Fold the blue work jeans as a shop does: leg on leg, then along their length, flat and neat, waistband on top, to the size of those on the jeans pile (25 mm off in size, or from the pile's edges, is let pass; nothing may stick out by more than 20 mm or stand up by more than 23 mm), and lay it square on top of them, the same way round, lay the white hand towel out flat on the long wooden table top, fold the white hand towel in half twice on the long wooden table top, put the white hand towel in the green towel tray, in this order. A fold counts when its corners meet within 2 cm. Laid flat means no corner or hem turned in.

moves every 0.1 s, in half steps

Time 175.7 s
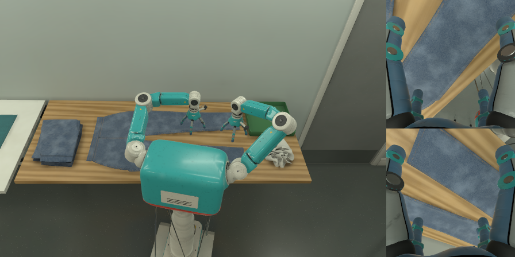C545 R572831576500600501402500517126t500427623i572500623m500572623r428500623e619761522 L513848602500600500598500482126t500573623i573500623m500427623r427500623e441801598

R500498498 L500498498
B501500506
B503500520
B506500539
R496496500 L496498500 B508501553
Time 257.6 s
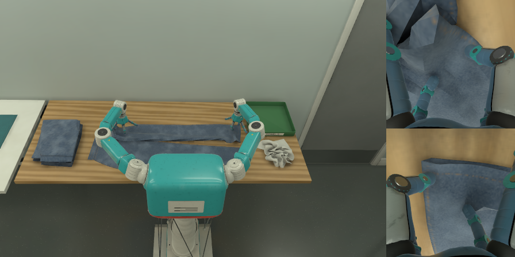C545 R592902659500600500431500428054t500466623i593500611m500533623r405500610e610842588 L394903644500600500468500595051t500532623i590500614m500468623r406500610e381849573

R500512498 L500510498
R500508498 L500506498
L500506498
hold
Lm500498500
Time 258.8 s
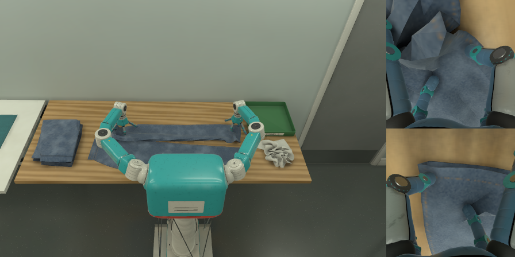C545 R592906659500600500431501428054t500466623i593500611m500533623r405500610e610844588 L394907644500600500468500595051t500532623i590500614m500467623r406500610e381851573

R500506498 L502504498
R500506500 L500504500
R502506500m500501501 L500504500r497500497
L500504500
Lm500498501
L500504500
L500506500
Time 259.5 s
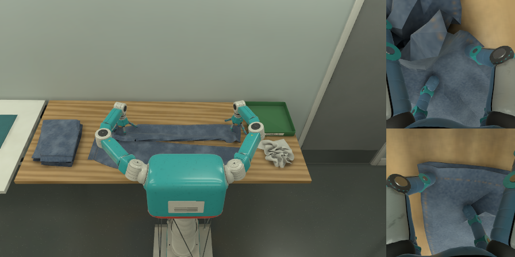C545 R592906659500600501431500428054t500466623i593500611m500534623r405500610e610844589 L394907644501600500468501595051t500532623i590500614m500468623r406500610e381851573

hold
L500504500m500497501
hold
Rm500501502
Rt500501500
Lm500497502
Ri503500497m500500501r498500498 Li506500495r498500498
Rt500507498m500491498r499500499 Lt500494499m500507499
Rt500518494i501500499m500474490r501500501 Lt500483494i503500498m500523491r501500500
Rt500527488i498500502m500462480r503500503 Lt500474488i498500502m500536481r503500502
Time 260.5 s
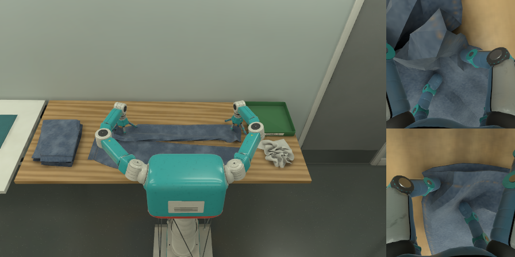C545 R592907659500600500431500428027t500479620i592500612m500519619r407500611e610844589 L394908644501600499468501595027t500521620i594500610m500480619r408500612e381851573

Ri496500503m500469483r505500504 L500502500t500479490i494500505m500529485r505500504
R500500498t500508498i495500504m500490497r506500505 L500498498t500493499i494500505m500509498r504500503
R500500498t500499504i495500503m500504506r505500504 L500500496t500502504i493500505m500496506r503500502
R500502498t500498504i495500503m500506507r505500503 L500502498t500503504m500494507r502500501
R500504498t500499503m500505506 L500504500t500501503i496500503
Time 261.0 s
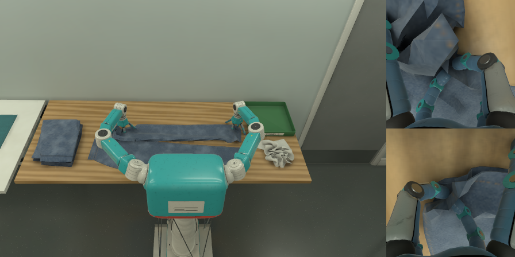C545 R592908659500600501431501428004t500489618i585500617m500506616r413500616e610844589 L394909644500600500468500595006t500512618i588500615m500492616r416500618e381852573

R500508498t500500503i495500503m500503504 L500506500t500500503i496500503m500497504
Rt500500503m500502503r503500501 L500508498i498500501m500498503r496500498
R498508498t500499503i499500501m500502503r502500501 Lt500501503i501500499m500498503r494500496
Ri502500498m500503504r499500500 L502508498t500501502i504500497m500497503r496500497
R498508496t500496502i504500497m500505503r497500498 Lt500504503i504500497m500495503r495500496
